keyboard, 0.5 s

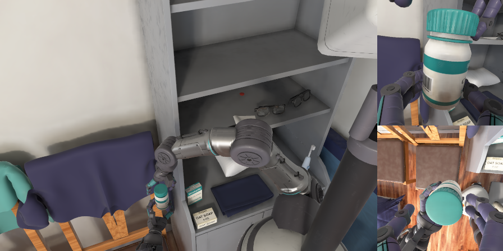R -114 672 511, -26 96 3, 85 21 47, 57, tips 0 -35 96, 8 34 97, -8 34 97. L -116 738 510, 9 0 100, 100 0 -9, 35, tips 0 26 96, 8 -20 96, -8 -21 96. Camera 1798, -3 64 77, 100 4 0

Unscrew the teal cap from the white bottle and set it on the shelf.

R> f3 w1 k4 e20 l13 x10 thumb 0 5 0 index 0 -3 0 middle 0 -2 0 L> x15
